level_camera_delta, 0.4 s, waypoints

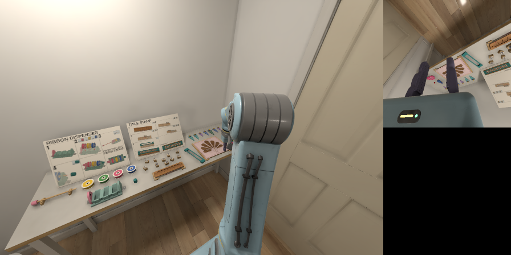R 179 433 523, 0 100 0, -100 0 -7, 37. Camera 730, 0 50 86, 100 0 0

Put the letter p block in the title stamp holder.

R422551541500565500500
